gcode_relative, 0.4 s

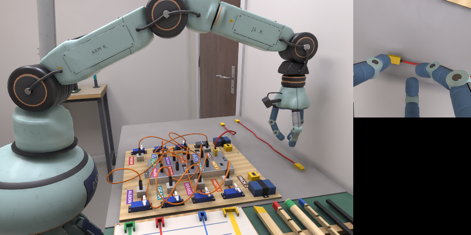R 642 -101 89, -1 -2 -100, 26 96 -3, 28, tips 0 -39 147, 12 7 147, -11 7 147. Base. Camera 227 -670 367, 15 94 -31, 99 -17 -4

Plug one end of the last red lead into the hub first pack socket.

G91 G1 X22.9 Y-5.0 Z-29.5 A-0.2 B0.4 C10.5 S28.3
